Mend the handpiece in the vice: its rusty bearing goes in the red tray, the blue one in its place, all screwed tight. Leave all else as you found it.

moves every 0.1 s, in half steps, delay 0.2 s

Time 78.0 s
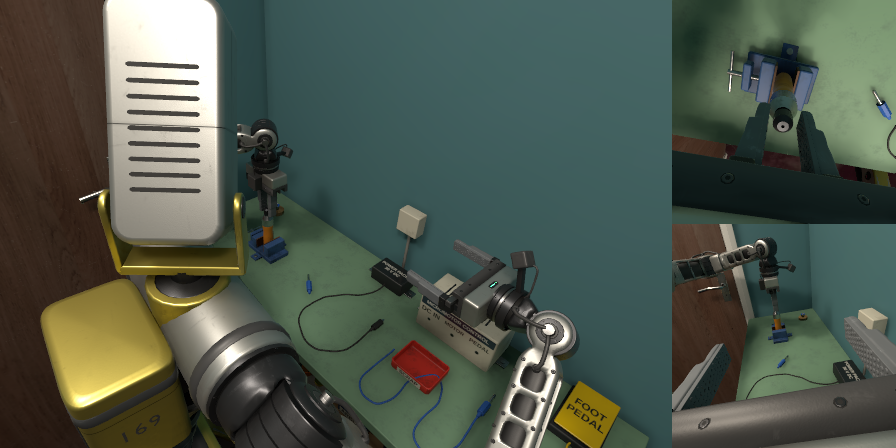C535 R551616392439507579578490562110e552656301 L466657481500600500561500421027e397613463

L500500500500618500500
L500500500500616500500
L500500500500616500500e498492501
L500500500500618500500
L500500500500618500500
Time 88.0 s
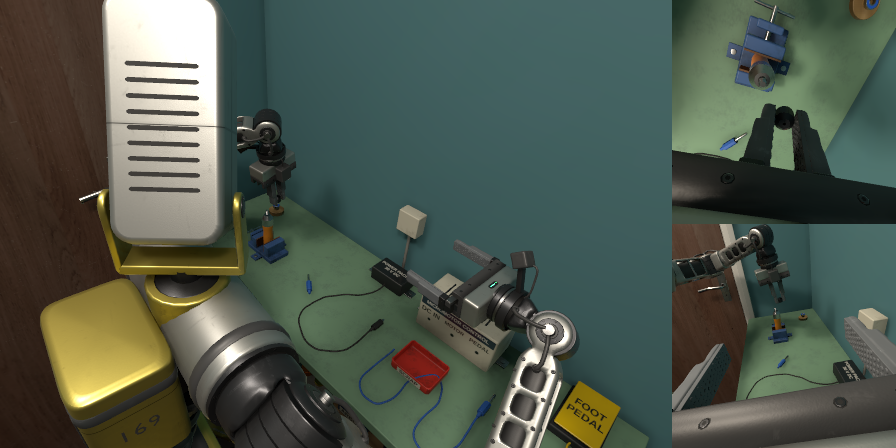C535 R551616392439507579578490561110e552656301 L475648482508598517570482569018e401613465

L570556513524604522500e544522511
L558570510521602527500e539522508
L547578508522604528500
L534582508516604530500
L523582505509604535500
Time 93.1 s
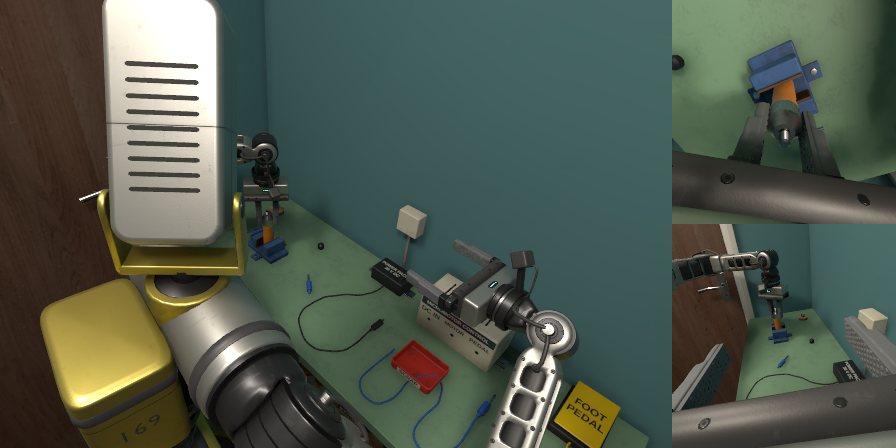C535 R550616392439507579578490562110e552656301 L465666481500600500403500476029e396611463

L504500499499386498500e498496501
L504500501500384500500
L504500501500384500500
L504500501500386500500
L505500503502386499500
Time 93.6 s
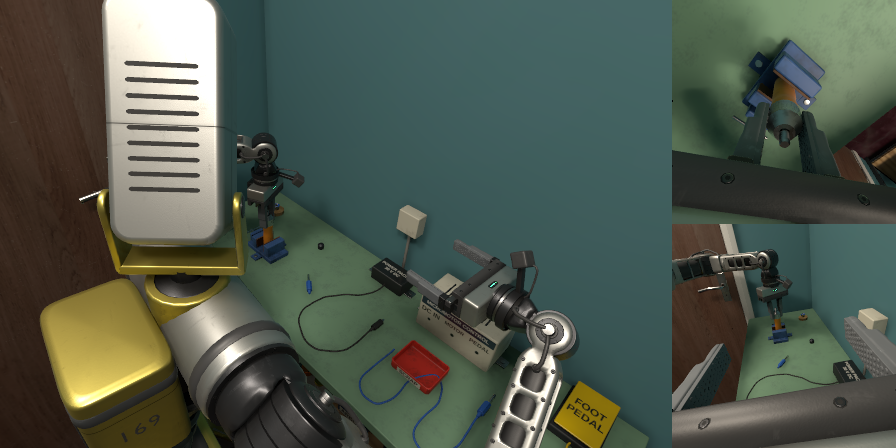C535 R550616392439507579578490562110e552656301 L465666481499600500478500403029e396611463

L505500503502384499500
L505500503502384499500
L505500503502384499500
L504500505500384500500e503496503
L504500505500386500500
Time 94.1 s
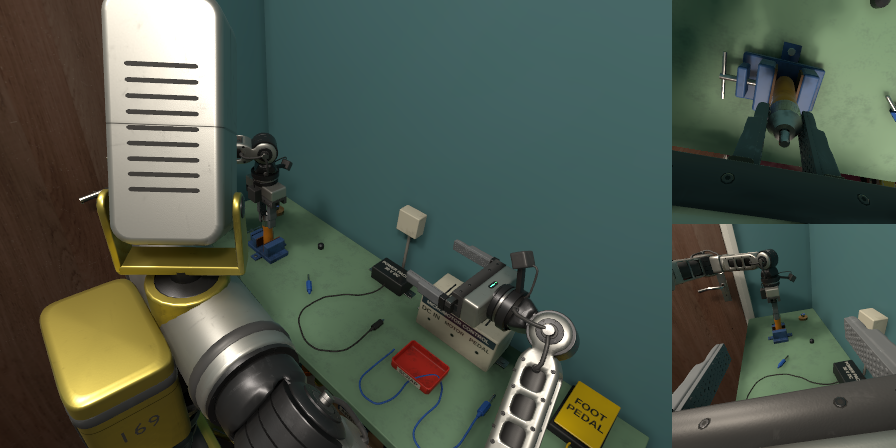C535 R550616392439507579578490562110e552656301 L465666480500600500576500435029e396611463

L504500505502386499500
L502500506502384499500
L502500506502384499500
L501500504501384502500
L501500504500384500500
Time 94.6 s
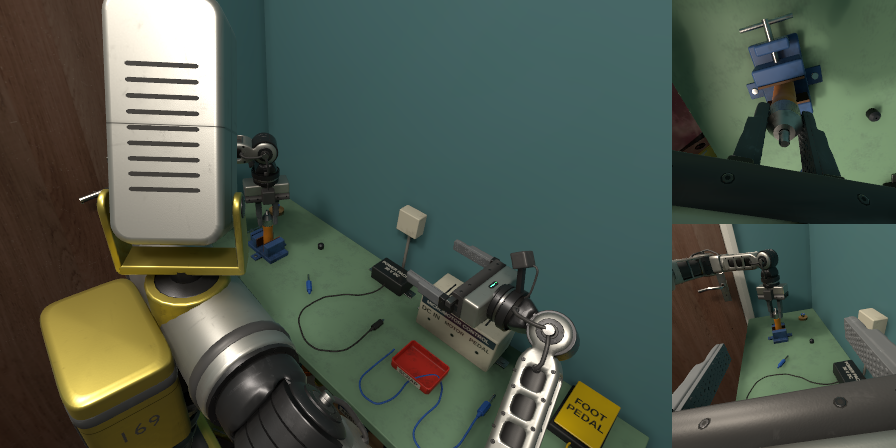C535 R551616392439507579578490561110e552656301 L466666480500600499592500538029e396611463

L501500504501384502500
L499500504501410502500
L499500503500458500500
hold
hold
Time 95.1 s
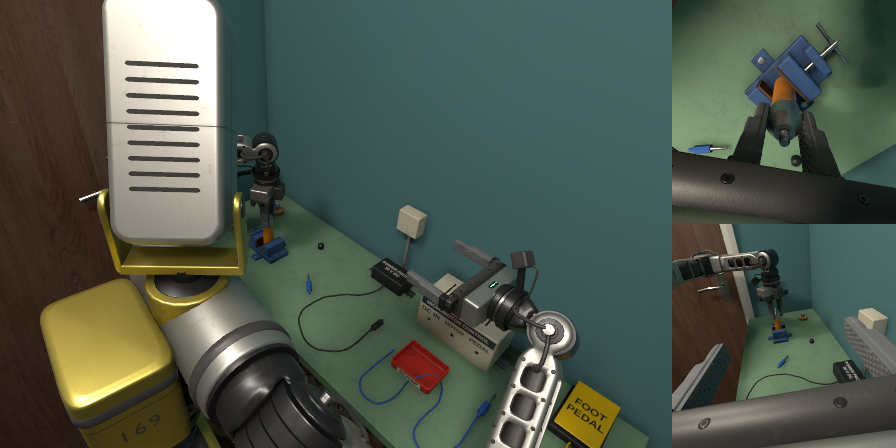C535 R551616392439507579578490562110e552656301 L466666481500600500516500599029e396611463

L501500502500500500510
hold
hold
hold
L500500500500508500500
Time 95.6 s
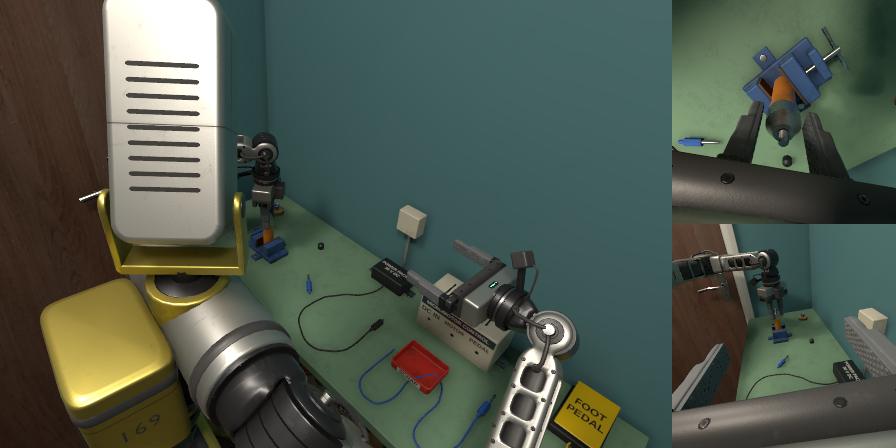C535 R551616392439507579578490562110e552656301 L466666481500600500511500599039e396611463

L500500500500548500500
L500500500500594500500e499492503
L500500500500614500500
L498500501500616500500
L497502499500616500500
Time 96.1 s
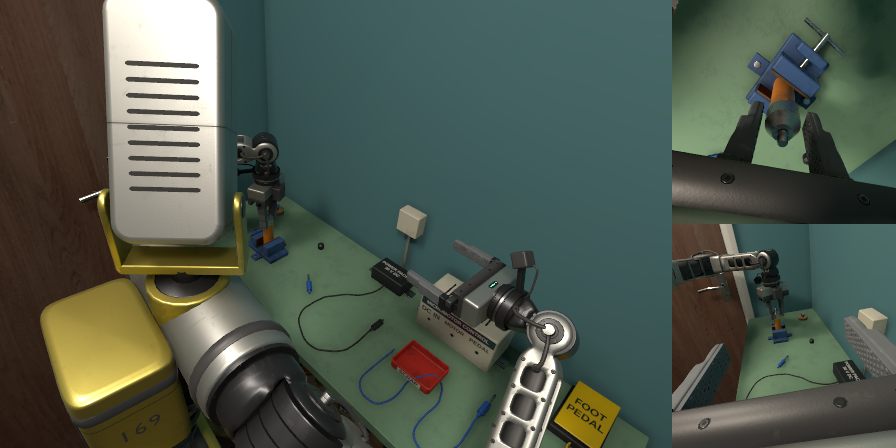C535 R551616392439507579578490562110e552656301 L466666481500600500546500589039e396611463

L500500500502618499500
L500500500502618499500
L500500500500616500500
L500500500500616500500
L500500500500618500500
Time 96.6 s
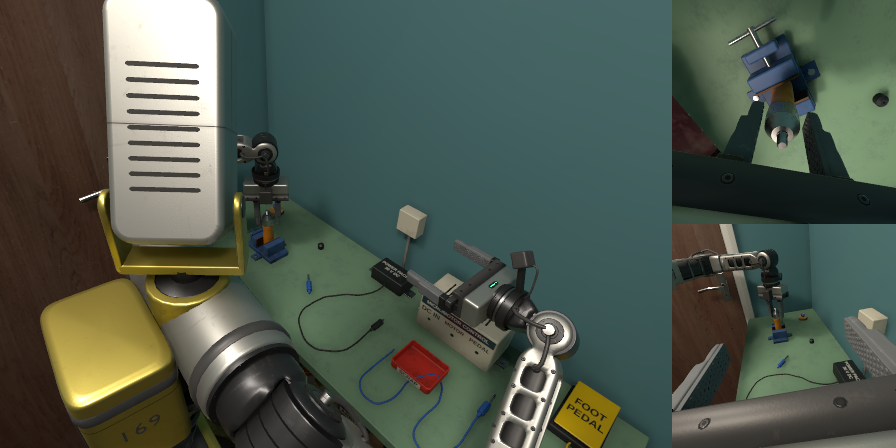C535 R551616392439507579578490562110e552656301 L466666481500600500600500509039e396611463

L500500500500618500500
L500500500500616500500
L500500500500616500500
L500500500500618500500e501496502
L500500500500618500500
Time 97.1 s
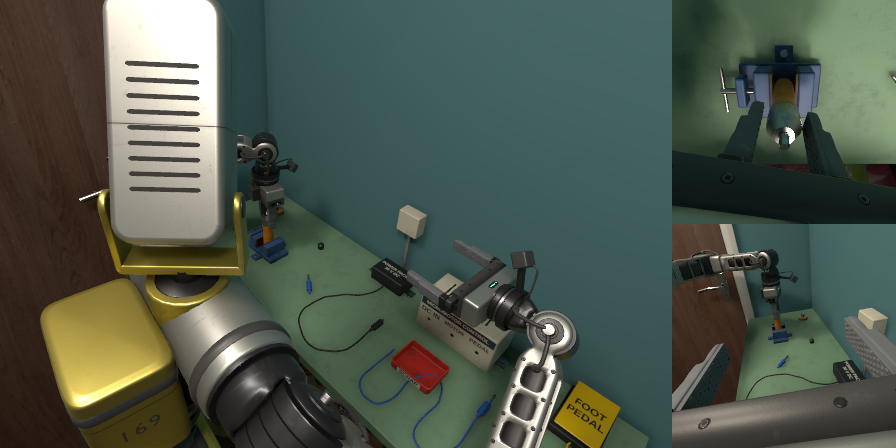C535 R551616392439507579578490562110e552656301 L466666481500600500542500409039e396611463

L500500500500616500500
L500500500500616500500
L500500500500618500500
L500500500500618500500
L500500500500616500500
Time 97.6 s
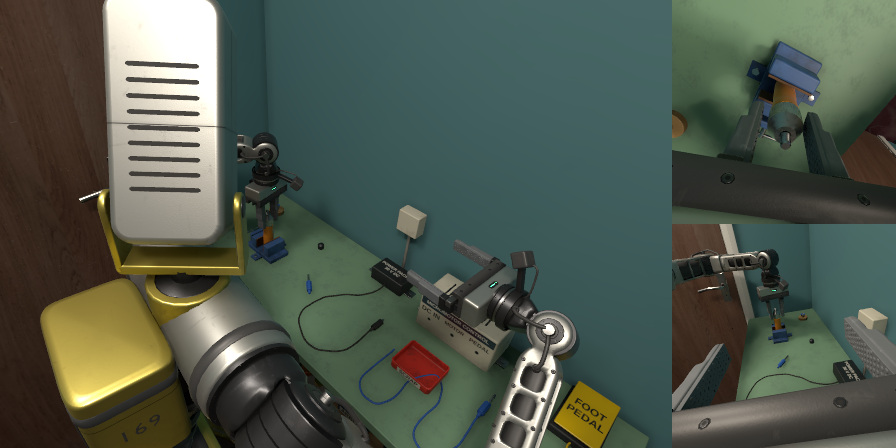C535 R551616392439507579578490562110e552656301 L466666481500600500437500422039e396611463

L500500500500616500500
L500500500500618500500
L500500500500618500500e499492503
L500500500500608500461
L500498500500566500500
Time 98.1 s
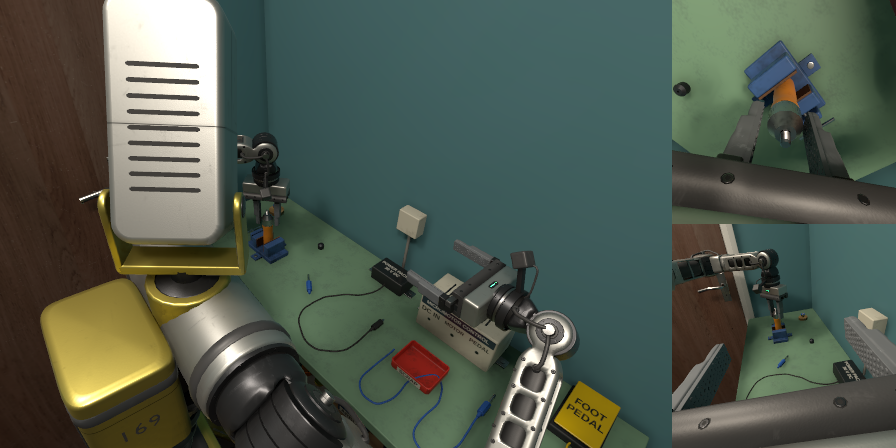C535 R551616392439507579578490562110e552656301 L466666481500600500403500523039e396611463

L500500500500524500500
hold
L500500500500492500500
L500500500500450500500
L500500500500406500500
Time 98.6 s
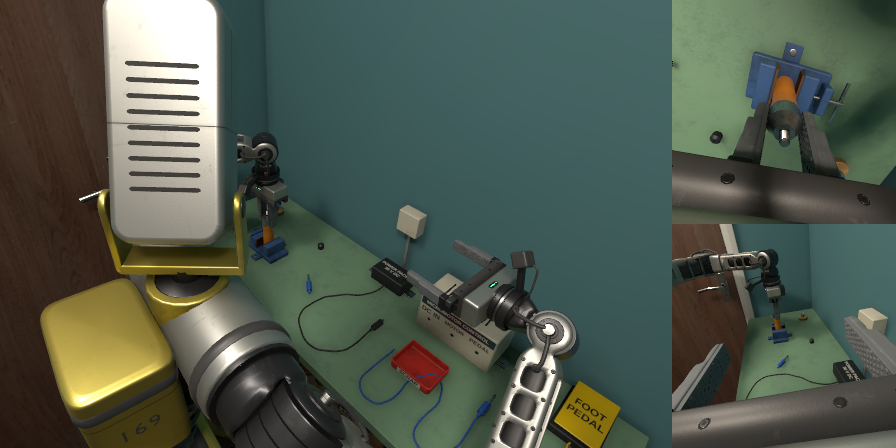C535 R551616392439507579578490562110e552656301 L466666481500600500427500569029e396610463

L500500500500386500500
L502500499500382500500
L502500499500384500500
L502500499499384498500
L502500499499382498500
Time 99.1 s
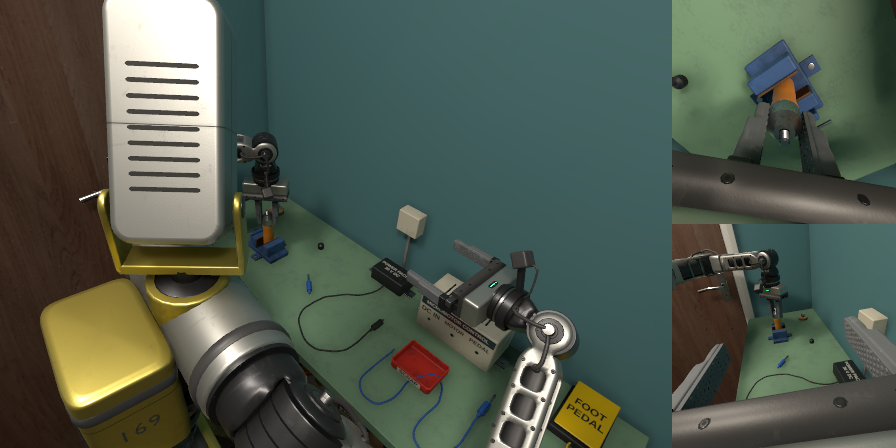C535 R550616392439507579578490562110e552656301 L465666481500600500400500493029e396611463

L504500499500382500500
L504500501500384500500
L504500501499384498500
L504500501499382498500
L504500501500382500500e499494503
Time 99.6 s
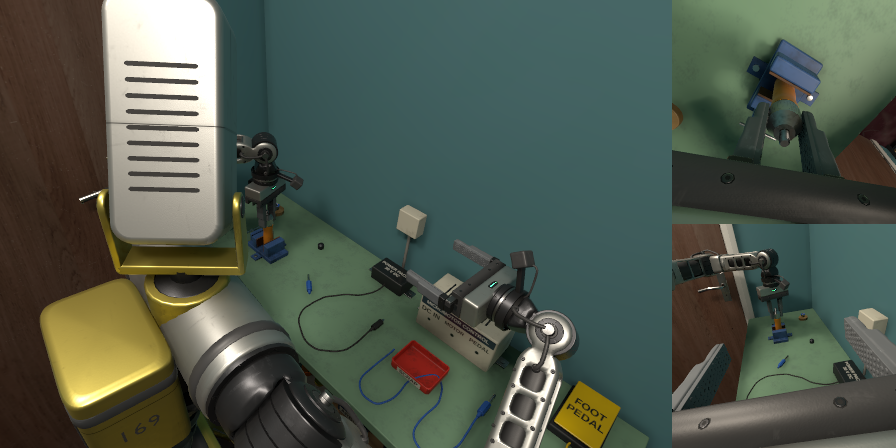C535 R550616392439507579578490562110e552656301 L465666481499600500461500408029e396611463

L505500503500384500500
L505500503502384499500
L505500503502382499500
L503500503502382499500
L504500505502382499500
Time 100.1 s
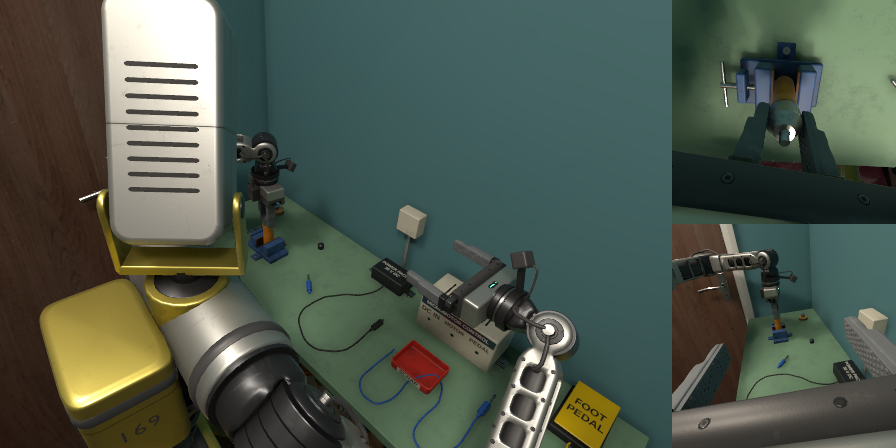C535 R550616392439507579578490562110e552656301 L465666480499600500566500425029e396611463

L504500505502382499500
L504500505502382499500
L501500504502382499500
L501500504502382499500
L501500504500384500500
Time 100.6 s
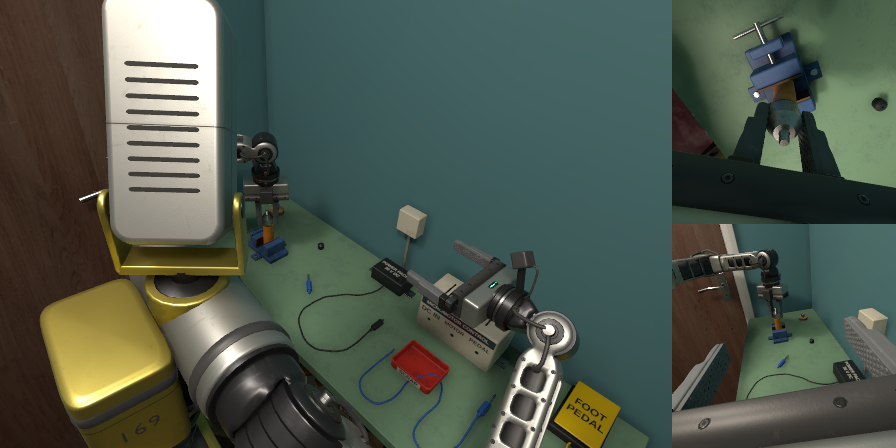C535 R550616392439507579578490562110e552656301 L465666480500600499597500526029e396611463

L501500504500384500500e503496503
L501500504501390502500
L501500502500432500500
L499500503500476500500
hold
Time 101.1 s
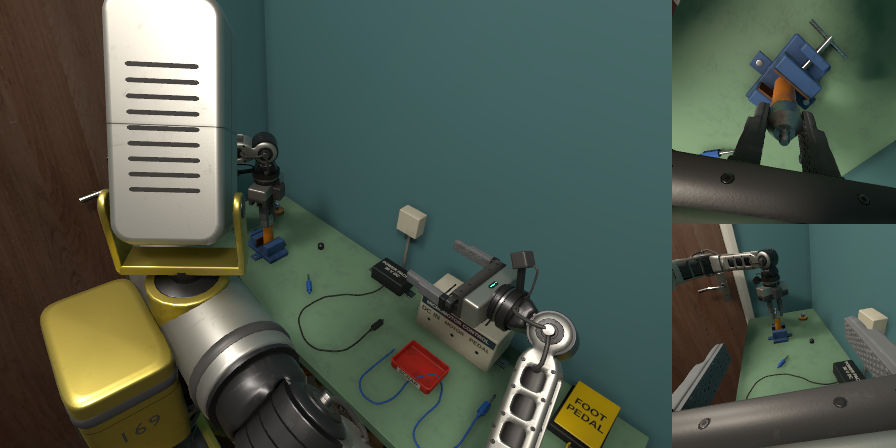C535 R550616392439507579578490562110e552656301 L466666481500600500521500598029e396611463

hold
L501500502500500500510
hold
hold
hold
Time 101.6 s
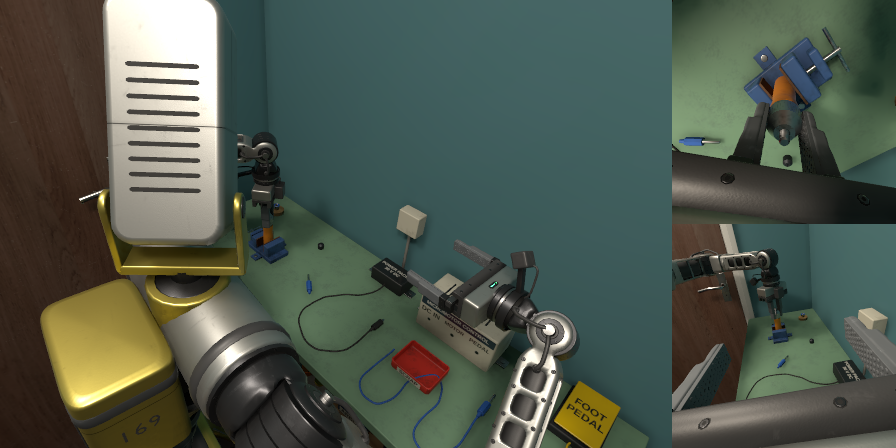C535 R551616392439507579578490562110e552656301 L466666481500600500511500599029e396611463

L500500500500508500500
L500500500500550500500
L500500500500594500500
L500500500500614500500
L500500500500616500500
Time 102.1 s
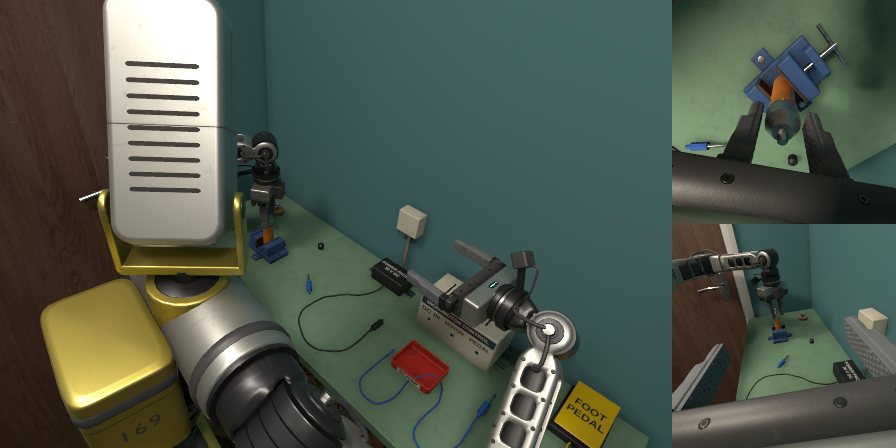C535 R551616392439507579578490562110e552656301 L466665481500600500527500596039e396611463

L500500500500616500500
L500500500502618499500
L500500500502618499500
L498500501500616500500e501494502
L500500500500616500500
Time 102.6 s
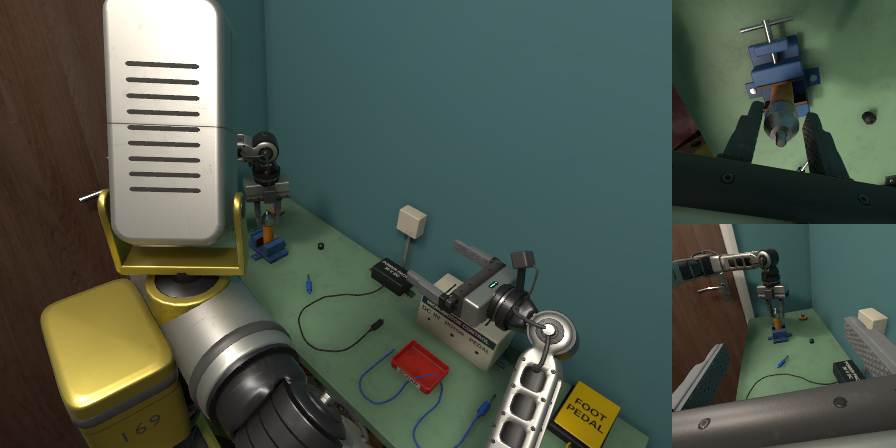C535 R551616392439507579578490562110e552656301 L466665481500600500598500520039e396611463

L500500500500618500500
L499502498500618500500
L500500500500616500500
L500500500500616500500
L500500500500618500500
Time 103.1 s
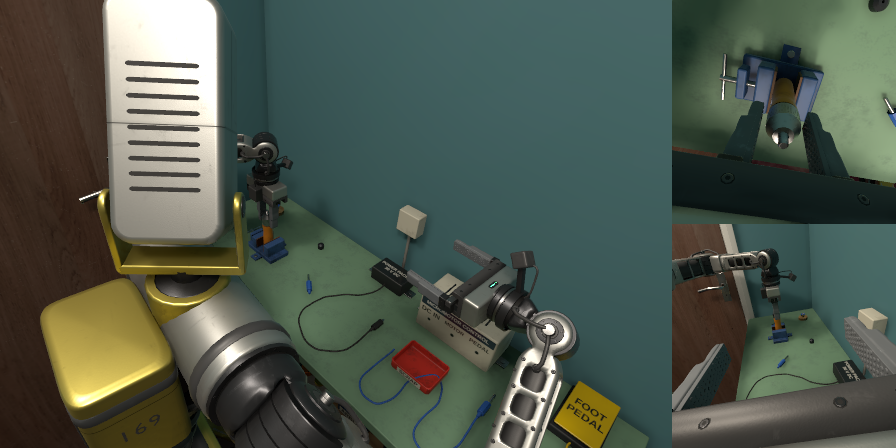C535 R551616392439507579578490562110e552656301 L466666481500600500561500421039e396611463

L500500500500618500500
L500500500500616500500
L500500500500616500500
L500500500500618500500e499492503
L500500500500618500500
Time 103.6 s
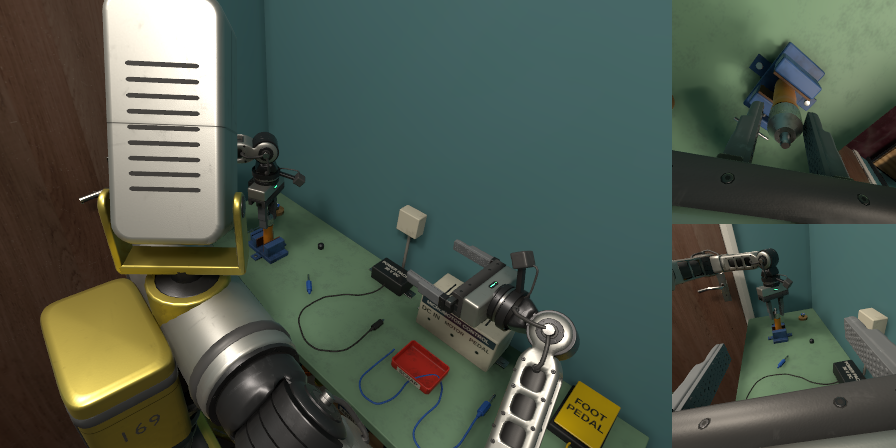C535 R551616392439507579578490562110e552656301 L466666481500600500456500410039e396611463

L500498500500616500500
L500500500500616500500
L500500500500618500500
L500500500500618500500
L500500500500608500461
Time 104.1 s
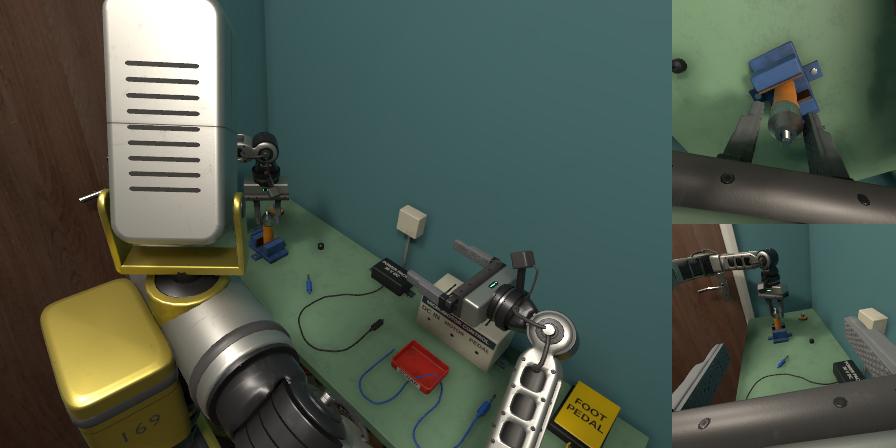C535 R551616392439507579578490562110e552656301 L466665481500600500401500489039e396610463

L500500500500566500500
L500500500500524500500
L500500500
L500500500500492500500
L500500500500450500500
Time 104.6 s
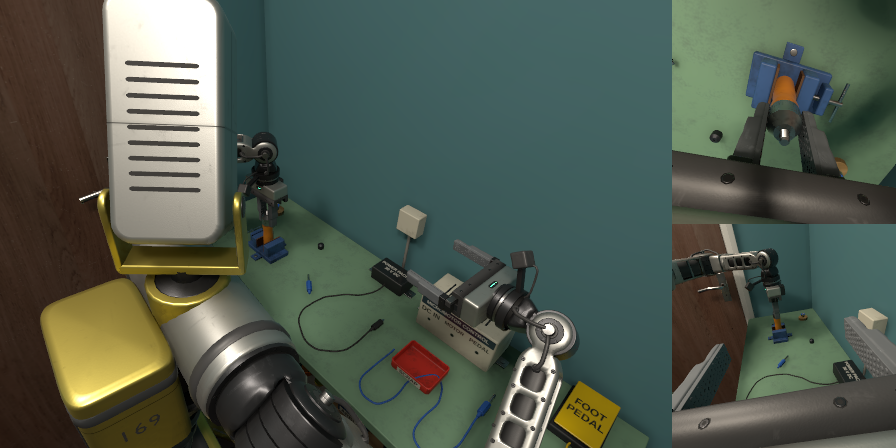C535 R551616392439507579578490562110e552656301 L466665481500600500427500568029e396611463

L500500500500406500500
L500500500500386500500
L502500499500384500500
L502500499500384500500
L502500499500382500500
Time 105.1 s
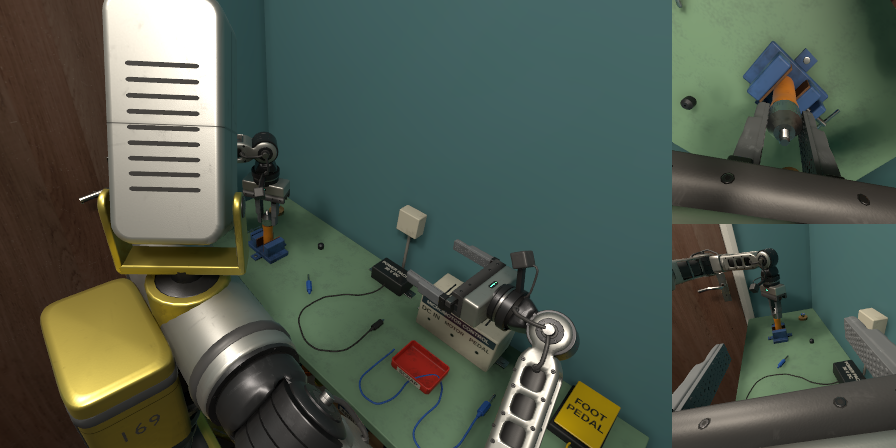C535 R551616392439507579578490562110e552656301 L465665481500600500401500516029e396611463

L502500499499382498500e498496501
L504500499499382498500
L504500499500382500500
L504500501499384498500
L504500501499384498500
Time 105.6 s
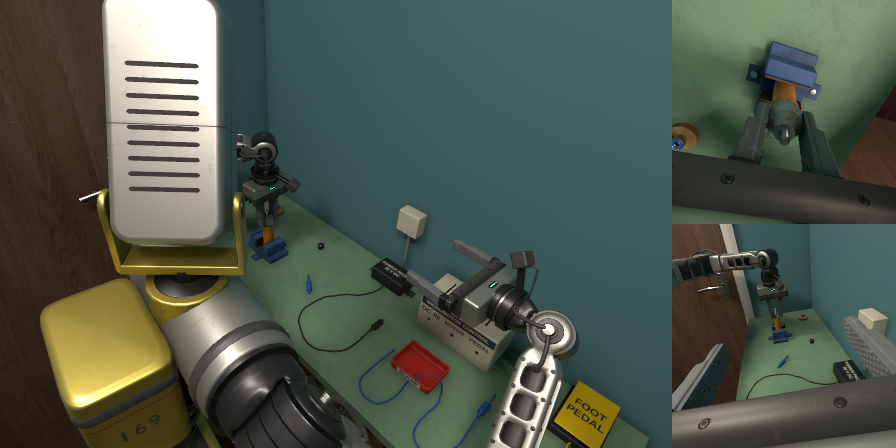C535 R550616392439507579578490562110e552656301 L465665481500600500442500418029e396611463

L504500501500382500500
L505500503500382500500
L505500503500384500500
L505500503502384499500e499494503
L505500503502382499500
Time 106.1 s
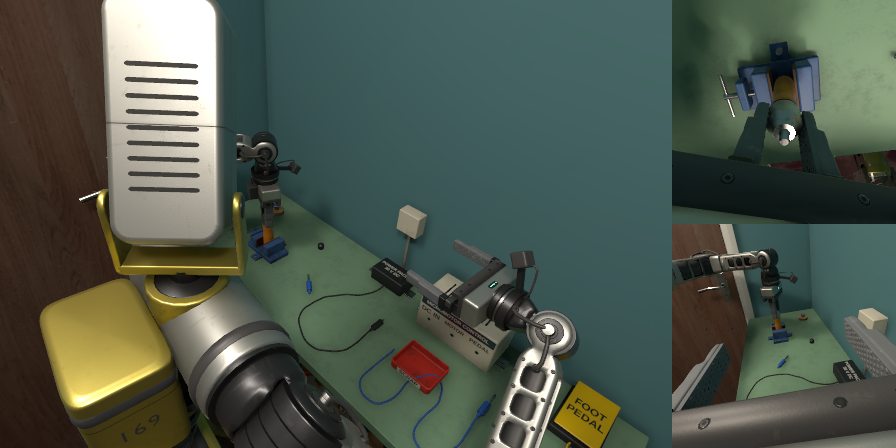C535 R550616392439507579578490562110e552656301 L465665481499600500548500412029e396611463

L504500505502382499500
L504500505502382499500
L504500505502382499500
L502500506502382499500
L501500504502384499500
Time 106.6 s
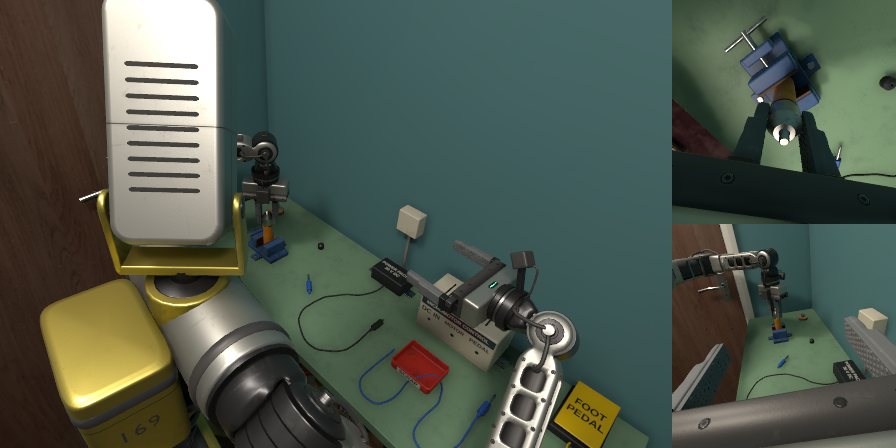C535 R550616392439507579578490562110e552656301 L465665480500600499600500504029e396611463

L501500504501384502500
L501500504500382500500
L501500504500390500500
L501500502501432502500
L501500502500476500500
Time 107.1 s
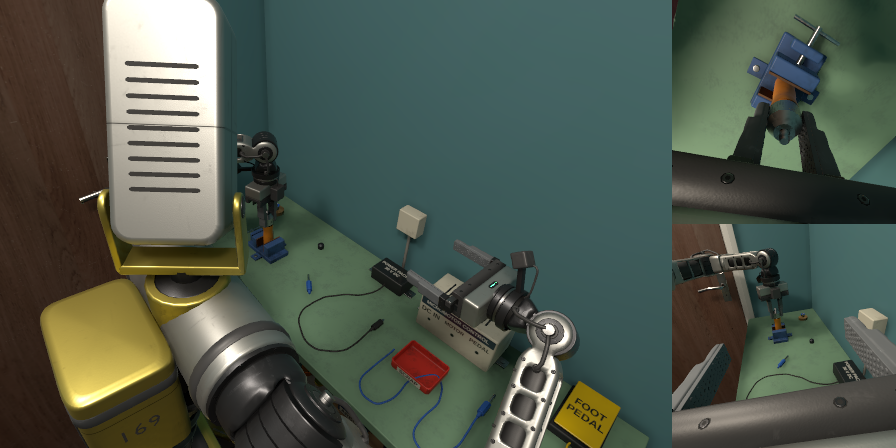C535 R551616392439507579578490562110e552656301 L466665481500600500540500591029e396611463

L501500502500496500500
hold
L499500503500500500510
hold
hold
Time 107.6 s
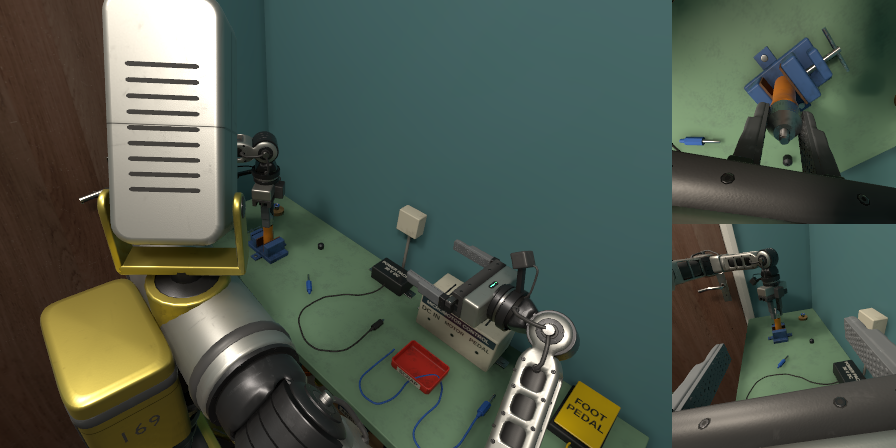C535 R551616392439507579578490562110e552656301 L466665481500600500511500599029e396611463

hold
L500500500500508500500
L500500500500550500500
L500500500500594500500e499492503
L500500500500614500500
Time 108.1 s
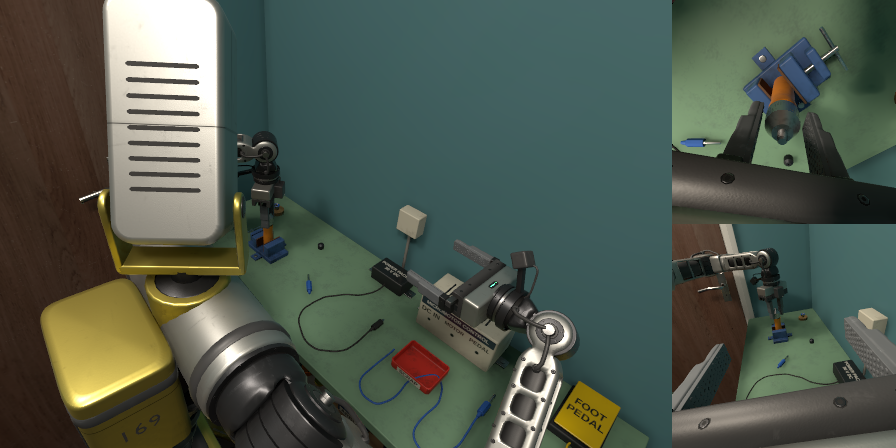C535 R551616392439507579578490562110e552656301 L466665481500600500518500598039e396611463

L500500500500616500500
L499502498500616500500
L502500499500618500500
L500500500500618500500
L500500500500616500500
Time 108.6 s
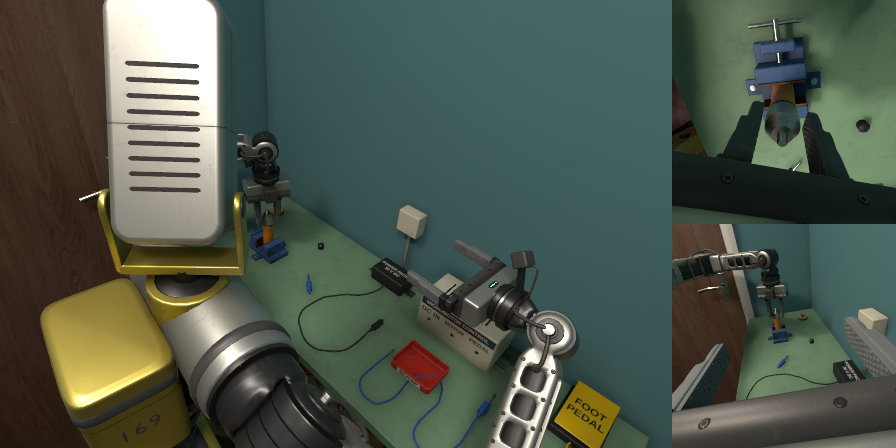C535 R551616392439507579578490562110e552656301 L466665481500600500595500531039e396611463

L500500500502616499500
L500500500500618500500
L500500500500618500500
L500500500500616500500
L500500500500616500500
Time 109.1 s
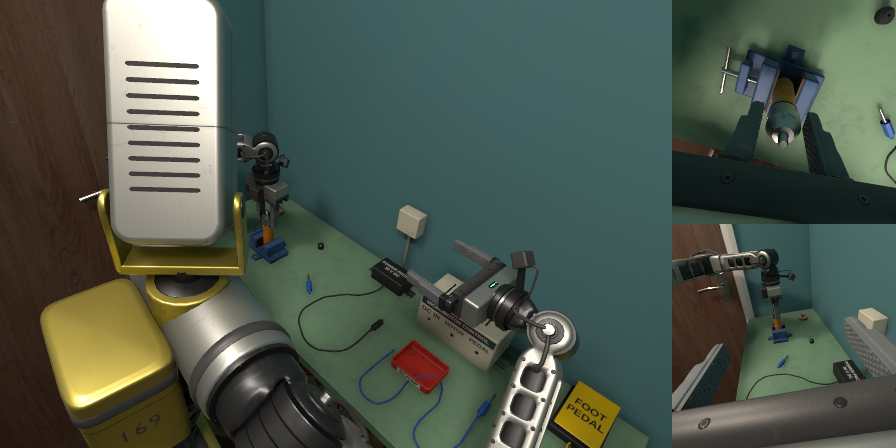C535 R551616392439507579578490562110e552656301 L466665481500600500577500436039e396611463

L500500500500618500500
L500500500500618500500e499492503
L500500500500616500500
L501498502500616500500
L500500500500618500500
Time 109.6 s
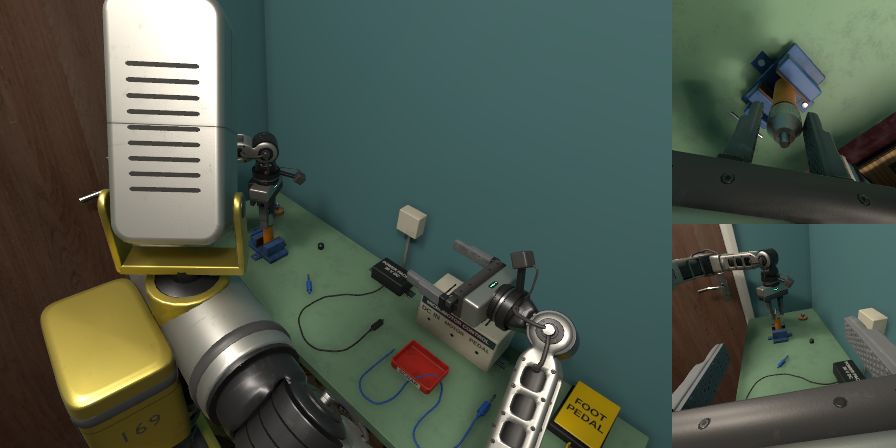C535 R551616392439507579578490562110e552656301 L466665481500600500466500406039e396611463

L500500500500618500500
L500500500500616500500
L500500500500616500500
L500500500500610500461
L500500500500568500500
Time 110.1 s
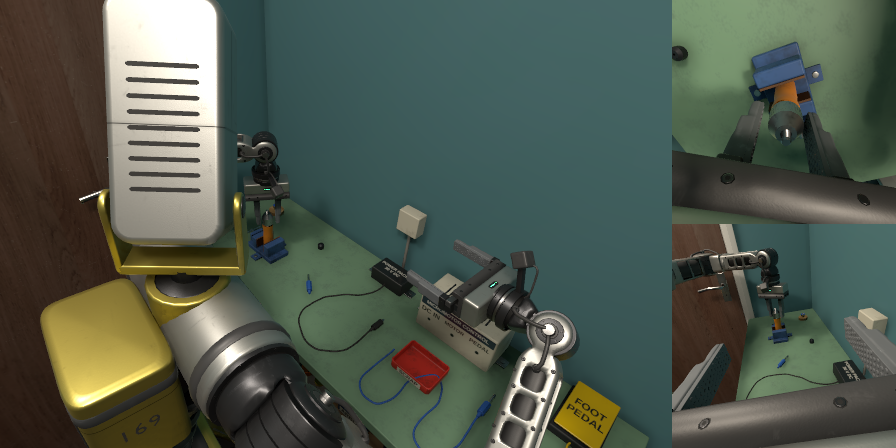C535 R551616392439507579578490562110e552656301 L466665481500600500401500489039e396611463

L502500499500524500500
hold
L502500499500492500500
L502500499500450500500
L502500499500406500500
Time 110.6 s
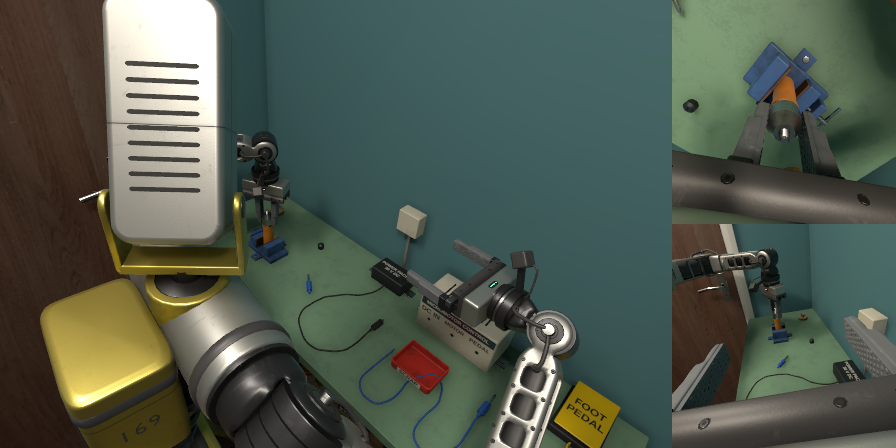C535 R550616392439507579578490562110e552656301 L465665481500600500404500530029e396611463

L502500499500386500500
L502500499500382500500
L502500499500380500500
L504500499500380500500e499494503
L504500501500382500500
